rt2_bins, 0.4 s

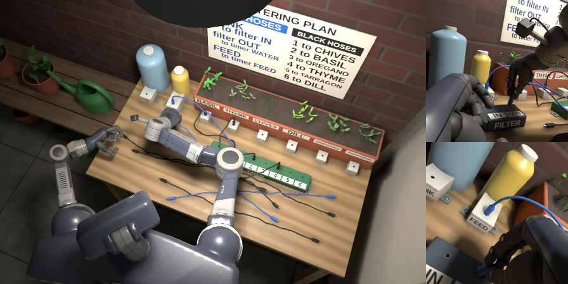R 608 77 931, 8 5 -100, 97 -24 6, 0, tips 14 39 124, 23 52 125, 6 52 124, -10 41 60, -22 41 54. L 482 241 961, 3 -85 -52, -88 22 -42, 26, tips 16 -18 107, 16 -75 108, 6 -44 74, -10 -40 66, -22 -39 60. Base. Camera -111 -236 2372, 42 7 -91, 14 -99 -2

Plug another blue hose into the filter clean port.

0 129 133 126 128 128 128 255 128 128 128 128 128 128 128 128 128 128 128 128 128 128 128 128 128 128 128 128 128 185 128 128 128 128 128 128 128 128 128 128 128 128 128 128 128 128 128 128
